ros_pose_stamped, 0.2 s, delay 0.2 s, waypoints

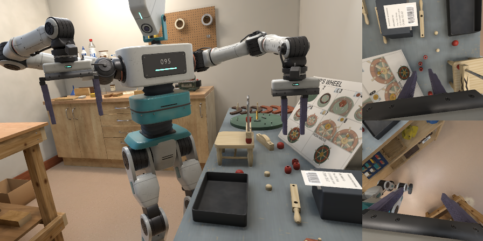R 284 -389 246, 0 0 -100, 0 -100 0, 128. L 612 211 133, 1 1 -100, -70 -71 -1, 39. Base. Camera 1086 -444 392, -86 45 -25, 48 87 -9
right_pose: {position: {x: 0.2844, y: -0.3890, z: 0.2460}, orientation: {x: 1.000, y: 0.000, z: 0.000, w: 0.000}}
right_gripper: {position: 0.1280}
left_pose: {position: {x: 0.6117, y: 0.2105, z: 0.1330}, orientation: {x: -0.926, y: 0.378, z: -0.003, w: 0.004}}
left_gripper: {position: 0.0389}
base: {forward: 0.0000, left: 0.0000, turn_left: 0.000}

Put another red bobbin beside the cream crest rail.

right_pose: {position: {x: 0.2843, y: -0.3889, z: 0.2461}, orientation: {x: 1.000, y: 0.000, z: 0.000, w: 0.000}}
left_pose: {position: {x: 0.5522, y: 0.2045, z: 0.2282}, orientation: {x: -0.924, y: 0.383, z: -0.002, w: 0.000}}
base: {forward: -0.0002, left: -0.0001, turn_left: 0.000}
